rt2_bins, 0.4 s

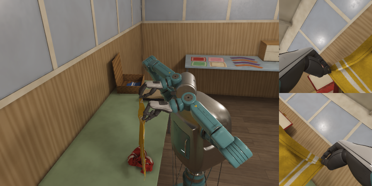R 372 -91 494, 59 -20 -79, 75 -25 62, 0, tips 15 46 122, 21 56 126, 2 51 124. L 451 147 501, 58 -20 -79, -75 26 -61, 0, tips 15 -39 125, 17 -52 126, 6 -45 63. Base. Camera 765 932 1040, -31 -85 -43, -93 36 -3

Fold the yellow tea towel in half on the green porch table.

0 128 128 128 128 128 128 255 128 128 128 128 128 128 128 128 128 128 128 128 128 128 128 254 128 128 128 128 128 128 128 128 128 112 104 124
